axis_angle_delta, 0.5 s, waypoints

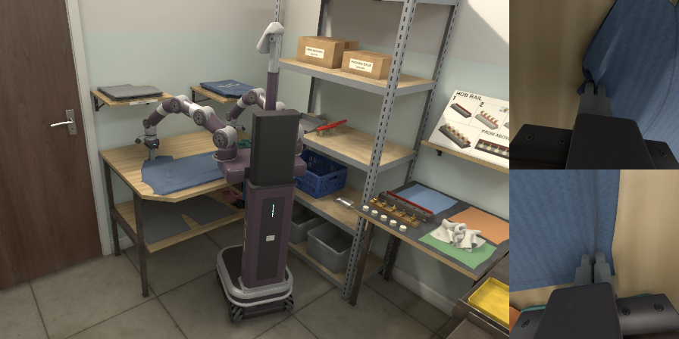R 502 34 814, 0 0 -100, 94 35 0, 7. L 448 540 815, 1 1 -100, -94 -34 -1, 4. Base. Camera -1655 648 1744, 85 -31 -43, -32 -95 6

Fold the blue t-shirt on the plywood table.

right position: -0.5 -0.1 0.7; rotation: 0.27 -0.96 0.00 2.7; gripper: 0.8
left position: -1.2 -0.4 2.8; rotation: 0.28 -0.96 -0.01 4.8; gripper: 0.1
base: 0.0 0.0 0.0
